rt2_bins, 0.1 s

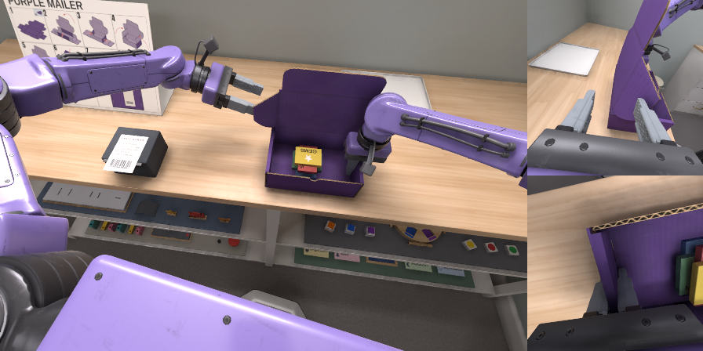R 537 -113 884, 0 1 -100, -15 99 1, 13. L 573 173 1026, 15 -92 -35, -99 -16 -1, 61. Base. Head 16 59. Camera 113 20 1466, 50 14 -86, 28 -96 0

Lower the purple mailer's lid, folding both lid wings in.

0 128 128 128 128 128 128 255 128 119 128 123 128 128 87 128 128 128 128 128
